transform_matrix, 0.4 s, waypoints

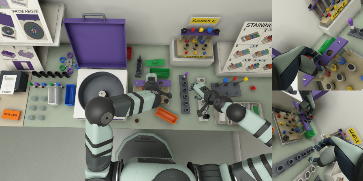R 443 -200 177, 1 1 -100, 90 44 1, 32, tips 13 17 104, 20 61 105, 5 61 105, -8 34 55. L 502 4 134, 1 -4 -100, -100 -1 -1, 27, tips 13 -18 104, 20 -58 105, 5 -58 105, -8 -36 46. Base. Camera 228 81 1036, 25 1 -97, 4 -100 0
right matrix: -0.439 0.898 0.009 0.443 0.898 0.439 0.009 -0.200 0.004 0.012 -1.000 0.177; gripper: 0.032; thumb: 0.013 0.017 0.104; index: 0.020 0.061 0.105; middle: 0.005 0.061 0.105; ring: -0.008 0.034 0.055
left matrix: 0.014 -1.000 0.014 0.502 -0.999 -0.015 -0.042 0.004 0.042 -0.013 -0.999 0.134; gripper: 0.027; thumb: 0.013 -0.018 0.104; index: 0.020 -0.058 0.105; middle: 0.005 -0.058 0.105; ring: -0.008 -0.036 0.046
base: 0.000 0.000 0.000

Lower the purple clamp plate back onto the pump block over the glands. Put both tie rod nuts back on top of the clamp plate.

right matrix: -0.439 0.898 0.009 0.443 0.899 0.439 0.009 -0.199 0.004 0.012 -1.000 0.177; thumb: 0.013 0.016 0.104; middle: 0.005 0.062 0.105
left matrix: 0.019 -1.000 0.014 0.502 -0.999 -0.019 -0.031 0.004 0.032 -0.014 -0.999 0.129; gripper: 0.012; thumb: 0.015 -0.036 0.100; index: 0.019 -0.049 0.103; middle: 0.005 -0.050 0.102
